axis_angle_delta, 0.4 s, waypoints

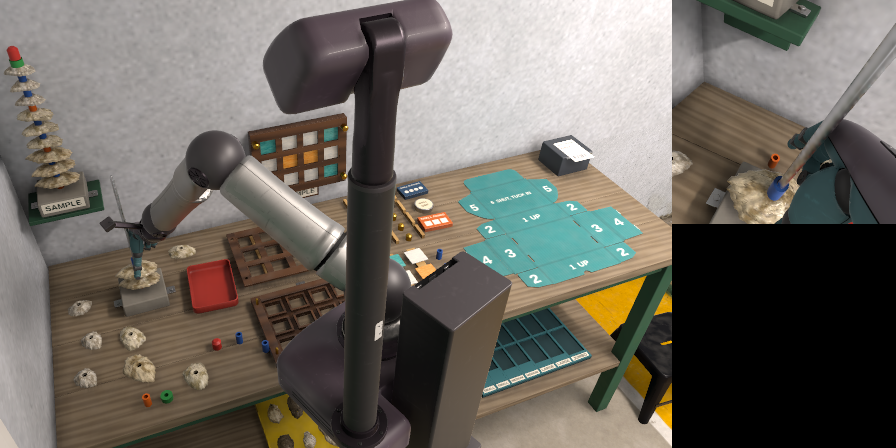R 707 179 135, 11 29 -95, 94 -35 0, 69, tips 15 -10 124, 15 104 124, 6 43 74, -10 41 62, -22 40 56. Base. Camera -425 540 1152, 57 -52 -64, -67 -74 1

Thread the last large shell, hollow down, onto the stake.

position: -0.5 -0.9 0.3; gripper: 7.1; thumb: 0.0 -0.3 0.0; index: 0.0 0.1 0.0; middle: 0.0 0.0 0.0; ring: 0.0 0.0 0.3; little: 0.0 0.0 0.1
